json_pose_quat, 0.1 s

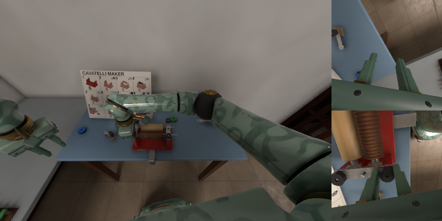R 432 85 123, 1 -2 -100, -100 7 -1, 26. L 387 352 196, 0 -1 -100, -62 79 -1, 36. Base. Camera 145 -14 590, 66 -13 -74, -19 -98 0
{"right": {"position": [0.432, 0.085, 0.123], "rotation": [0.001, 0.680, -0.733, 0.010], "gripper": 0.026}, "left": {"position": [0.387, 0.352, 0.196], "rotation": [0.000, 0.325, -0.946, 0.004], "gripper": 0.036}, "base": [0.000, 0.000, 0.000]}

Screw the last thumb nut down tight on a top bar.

{"right": {"position": [0.429, 0.085, 0.122], "rotation": [-0.002, 0.483, -0.876, 0.011], "gripper": 0.000}, "left": {"position": [0.386, 0.351, 0.197], "rotation": [-0.001, 0.325, -0.946, 0.004]}}
